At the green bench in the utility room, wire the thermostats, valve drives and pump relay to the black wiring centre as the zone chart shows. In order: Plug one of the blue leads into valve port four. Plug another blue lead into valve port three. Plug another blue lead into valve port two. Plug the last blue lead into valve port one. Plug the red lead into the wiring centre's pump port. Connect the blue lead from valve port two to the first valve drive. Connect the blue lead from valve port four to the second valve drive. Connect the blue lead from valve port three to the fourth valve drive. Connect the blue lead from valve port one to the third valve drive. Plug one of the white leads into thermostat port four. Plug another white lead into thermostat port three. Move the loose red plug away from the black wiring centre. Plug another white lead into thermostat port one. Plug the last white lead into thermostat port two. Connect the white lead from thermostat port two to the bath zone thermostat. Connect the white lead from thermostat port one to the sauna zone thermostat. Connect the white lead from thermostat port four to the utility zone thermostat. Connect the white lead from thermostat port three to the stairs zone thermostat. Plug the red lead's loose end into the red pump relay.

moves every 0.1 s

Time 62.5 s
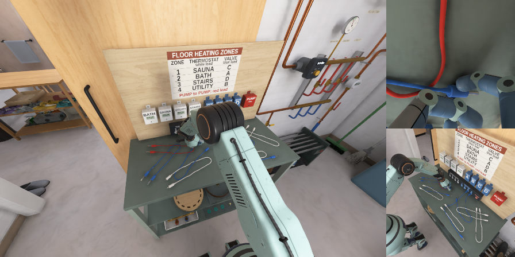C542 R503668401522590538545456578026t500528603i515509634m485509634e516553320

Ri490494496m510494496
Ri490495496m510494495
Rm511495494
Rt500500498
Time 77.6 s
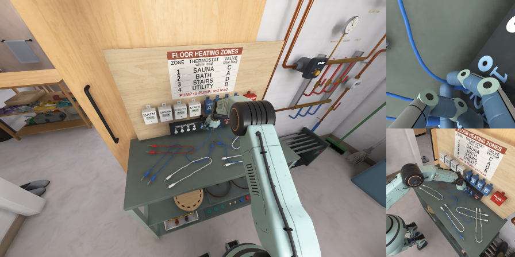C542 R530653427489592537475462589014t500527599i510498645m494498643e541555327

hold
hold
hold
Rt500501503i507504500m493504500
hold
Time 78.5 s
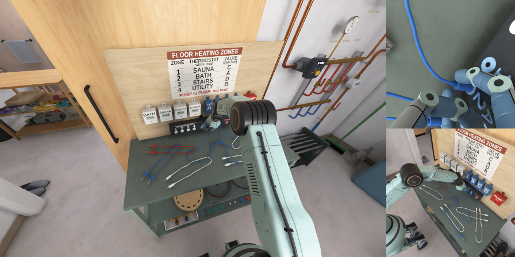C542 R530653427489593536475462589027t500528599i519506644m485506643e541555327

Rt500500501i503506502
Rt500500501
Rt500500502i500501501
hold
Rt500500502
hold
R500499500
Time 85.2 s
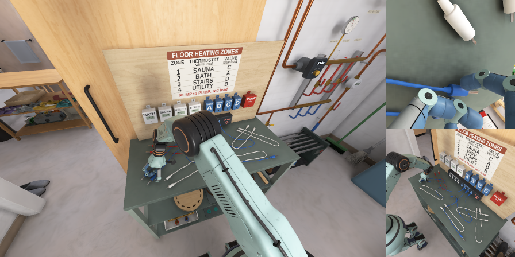C542 R445668342477590462453456424032t500528602i519511633m481511633e501556313

hold
R500500500
hold
Ri493496502m506496502
hold
Ri491495499m508495499
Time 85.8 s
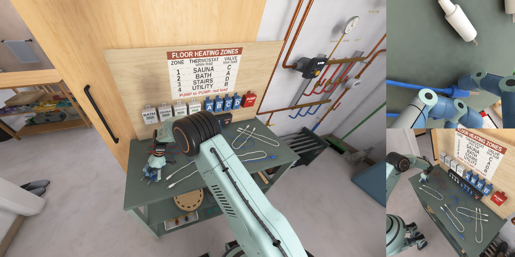C542 R445668342477590462453456423027t500528602i515509635m485509635e501557313

Ri490494495m510494495
Ri489493493m511494493
Ri490495494m511495493
hold
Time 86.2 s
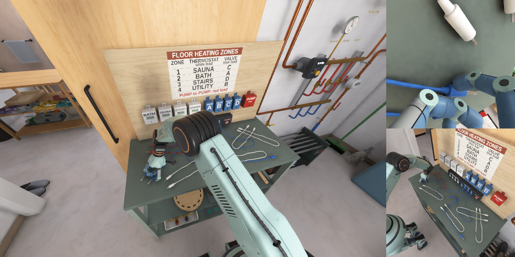C542 R445668342477590462453456423021t500528602i513505634m487505634e501556314

Ri490498495m511498494
hold
Rt500500498
hold
hold
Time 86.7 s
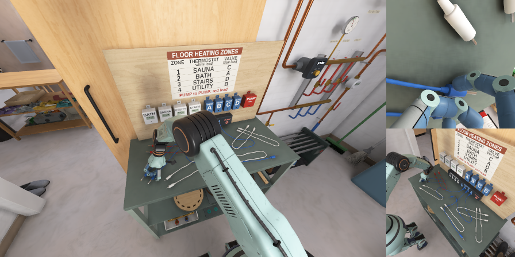C542 R445668342477590462453456423021t500528601i513504634m487504633e501556313

R500496501
R500490501
R500485500
R500484500
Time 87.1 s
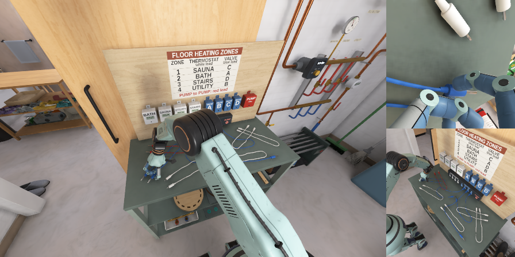C542 R445665342477590462453456423021t500528600i513504634m487504633e502554312

R500486500
R500488500
R500493500
hold
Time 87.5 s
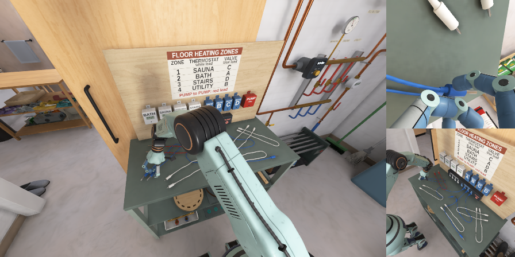C542 R445659342477590462453456423021t500528600i513504634m487504633e502551311

hold
R505495505500505500500
R511490510500510500500
R518484517501516499500
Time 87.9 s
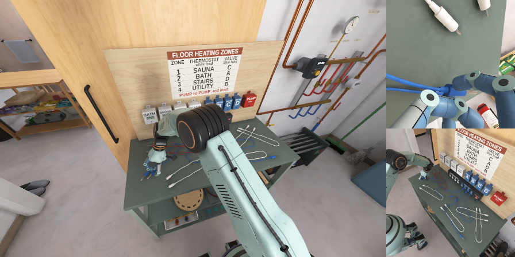C542 R447657344474590464448456427021t500528600i513504634m487504633e505549311

R524481522501520499500
R527480525500523499500
R528481526500524499500
R527485527501524499500
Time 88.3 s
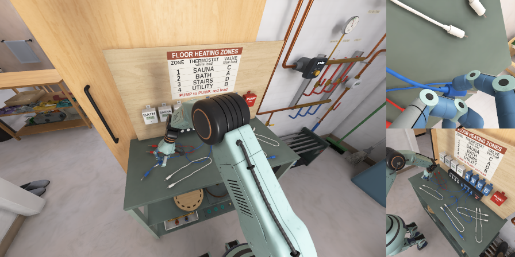C542 R456650353466590473429457445021t500528600i513504634m487504633e515541310

R527490526501524499500
R527495525500524499500
R527497526500524499500
R526498526500524499500
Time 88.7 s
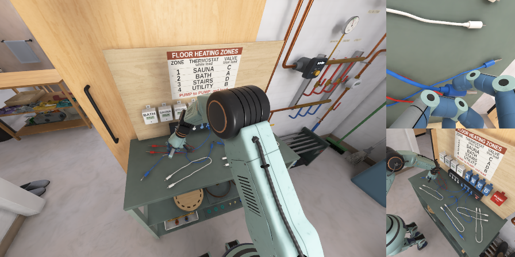C542 R468646365460591487413458473021t500528600i513504634m487504633e522537310

R527499526501525499500
R527500526501525498500
R526499525500524499500
R526499525500524499500
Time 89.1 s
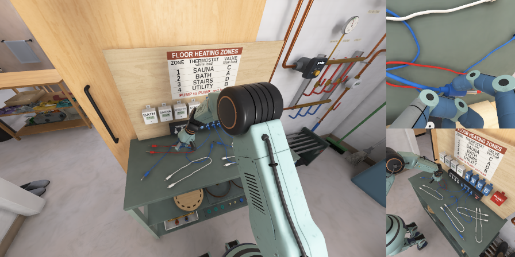C542 R480646377459591503409459507021t500528600i513504634m487504633e528535310

R526499526500524499500
R526499526500524499500
R526500526500524498500
R526500526500525498500
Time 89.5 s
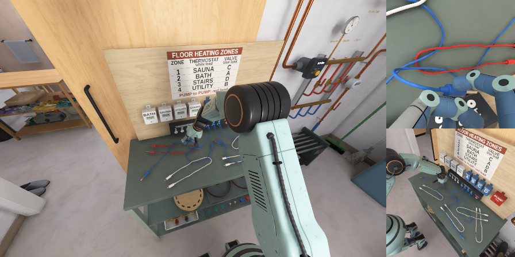C542 R493645390465592518419461543021t500528600i513504634m487504633e531536311

R525499526500525499500
R525499526500524499500
R525500526500524499500
R524500526500524499500
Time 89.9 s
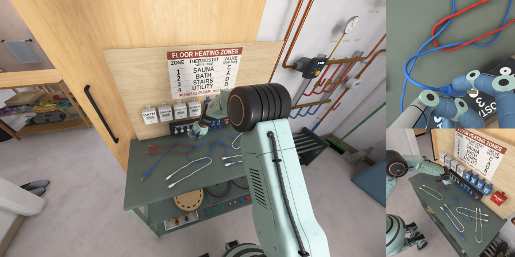C542 R504645401474592528439462570021t500528600i513504634m487504633e534538314

R525500527500525499500
R525503526500524499500
R523508525500523499500
R516516519500517499500
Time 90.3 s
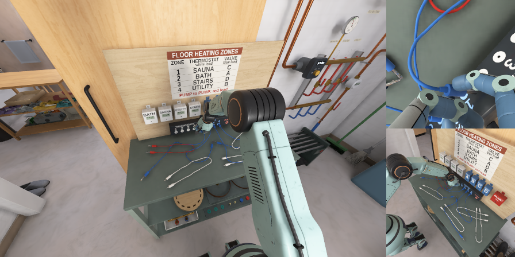C542 R515646413486593535467463587021t500528600i513504634m487504633e535543318

R508522512500509499500
R503524506
R501521503
R500513501
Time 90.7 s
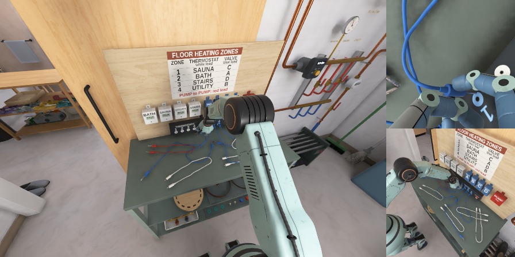C542 R518656416490593535474463589021t500528600i513504634m487504633e535549323

hold
hold
R500500499500501500500
R500500500
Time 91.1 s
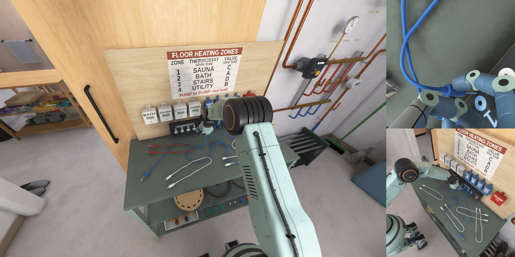C542 R518657416490593536474463589021t500528600i513504634m487504633e535550323

hold
hold
R502499503502500501500
R504498506504500501500
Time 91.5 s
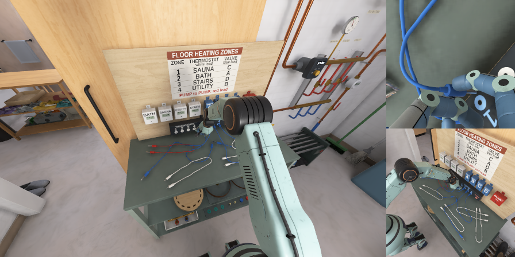C542 R518657417490592537475462589021t500528600i513504634m487504633e535550323

R505498507505500501500
R504498507505500502500
R503498507
R501499507502500501500
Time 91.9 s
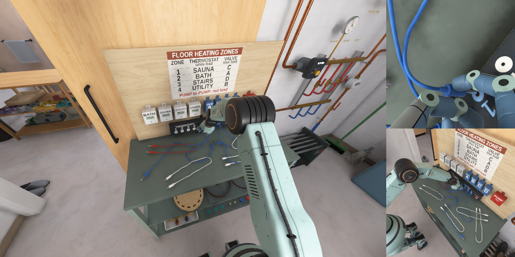C542 R520656420488590542476456587021t500528600i513504634m487504633e536550324

R500500506
R499500506
R498500505
R497500504
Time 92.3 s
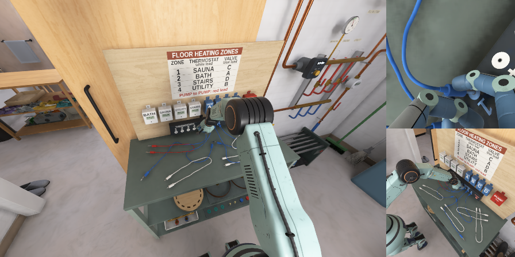C542 R519656423487589543476455586021t500528600i513504634m487504633e536551325

R498500504
R499501505
R500500506
R500499506
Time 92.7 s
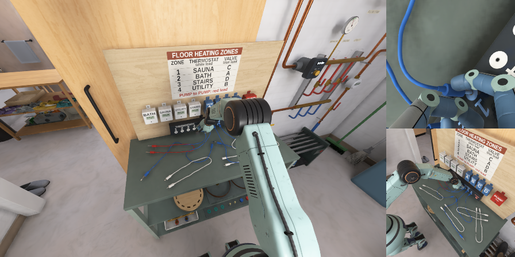C542 R519656425487589543476455586020t500528600i513502633m487502633e536553326

R499499506
R498499506
R497500506
R497501506
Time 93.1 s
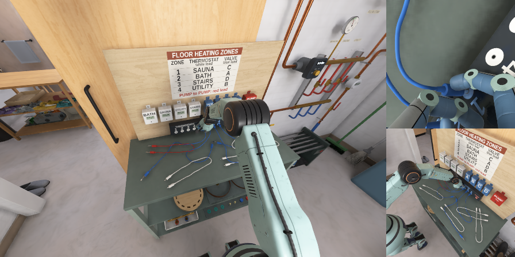C542 R518656426487589543476455586020t500528600i513501633m487501632e536554326

R498501506
R498500507
R499500506
hold
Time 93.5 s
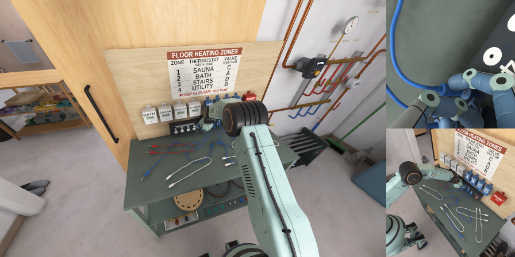C542 R518656428487589543476455586020t500528600i513499632m487499632e535555327

hold
Rt500499499i507504503m493504503
Ri510508505m490508505
Ri510514508m490513508
Rt500500501i510514507m490512507
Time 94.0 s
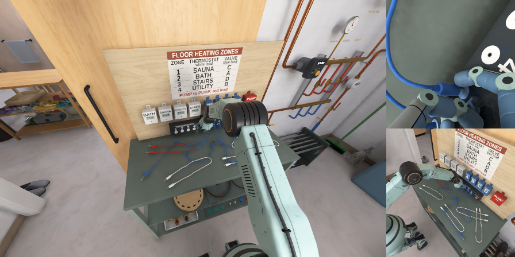C542 R518656428487589543476455586030t500527599i520506636m481506636e536555327

Rt500501502i505506505m492511506
Rt500501502i504504504m491510505
Rt500501502i502502503m491508504
Ri501502503m491506504
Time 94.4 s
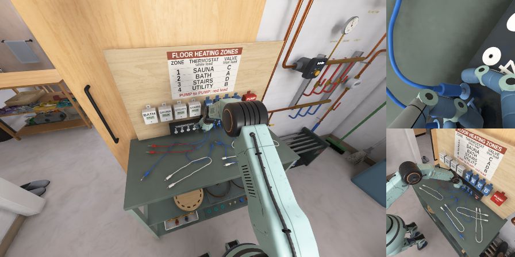C542 R518656428488589543476455586038t500528602i525511642m477511640e535555327

Ri501501503m491504504
Ri501501503m492503504
Rm492502503
Ri501501499m492502503
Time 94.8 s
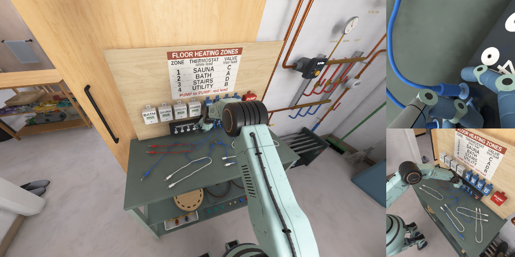C542 R518655428488589544476455586039t500529602i525510644m476511642e535555327

Ri500501497m500500499
R502500498498500499500i502503497
R504499493497500499500i502504497m499502499
R504497490496500499500i501502499
